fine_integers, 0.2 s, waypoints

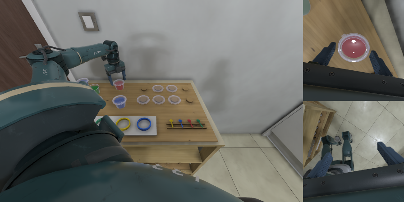R 281 -265 337, 0 0 -100, 0 -100 0, 110. L 366 649 70, -2 0 -100, 100 -3 -2, 83. Base. Head 45 43. Camera 88 59 461, 52 52 -68, 71 -71 0
28144,-26536,33716,-31415,-1,-8,11000,36563,64933,7018,-22433,-21820,163,8317,0,0,0,7862,7515

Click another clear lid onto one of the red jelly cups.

28149,-26512,33711,-31417,-3,-10,11000,36561,64933,7518,-22439,-21831,149,8317,-11,13,1,7855,7514
